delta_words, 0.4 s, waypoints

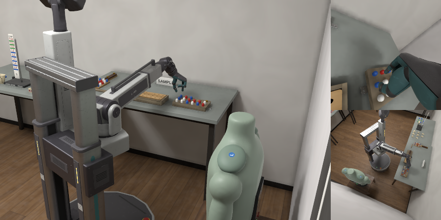R 108 800 2184, -1 100 0, 93 1 38, 13, tips 15 25 122, 15 70 123, 6 36 87, -8 31 78, -18 32 71. Base. Camera 1673, 1 40 92, 100 -2 0

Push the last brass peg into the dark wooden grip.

R right 146 down 2 near 38 tipaway 0 open 1t500500500i500500500m500500500r500500499l500501500 B500500500
